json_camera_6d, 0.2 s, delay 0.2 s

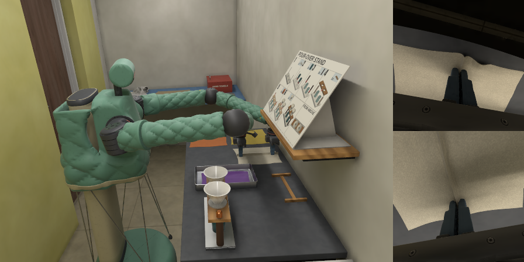R 268 142 1722, 6 92 38, 2 38 -93, 3. L 461 131 1721, 6 92 38, 3 38 -93, 2. Base. Camera 1626, -6 -93 -38
{"right": {"position": [0.268, 0.142, 1.722], "rotation": [0.998, -0.062, -0.005, 0.019, 0.376, -0.926], "gripper": 0.003}, "left": {"position": [0.461, 0.131, 1.721], "rotation": [0.998, -0.061, 0.003, 0.026, 0.377, -0.926], "gripper": 0.002}, "base": [0.000, 0.000, 0.000]}

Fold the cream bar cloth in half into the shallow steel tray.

{"right": {"position": [0.268, 0.128, 1.715], "rotation": [0.998, -0.061, -0.004, 0.019, 0.375, -0.927], "gripper": 0.006}, "left": {"position": [0.460, 0.118, 1.715], "rotation": [0.998, -0.059, 0.004, 0.026, 0.376, -0.926], "gripper": 0.000}, "base": [0.000, 0.000, 0.000]}
